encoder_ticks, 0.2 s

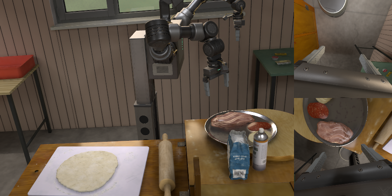R joints -3 121 12 126 -70 28 3, 358 -473 317, 8 5 -100, -72 -69 -9, 110. L joints 139 36 -124 110 -75 35 157, 478 297 351, 0 0 -100, 0 100 0, 110. Torso joints 810. Base. Camera 378 -1934 978, -22 88 -43, 98 20 -9
2014,3427,2184,3487,1247,2370,2083,110,3629,2457,632,3301,1198,2444,3834,110,810,0,0,2048

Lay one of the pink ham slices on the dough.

1949,3440,2222,3478,1249,2360,2006,110,3630,2457,632,3300,1197,2445,3833,110,809,0,0,2048
